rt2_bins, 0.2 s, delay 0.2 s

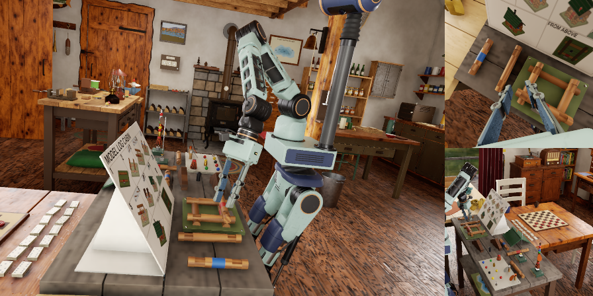R 356 444 104, 24 22 -95, 67 -74 0, 35. Base. Camera 522 1283 457, -16 -96 -23, -98 13 14

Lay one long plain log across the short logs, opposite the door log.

0 132 146 127 127 129 86 190 128 128 128
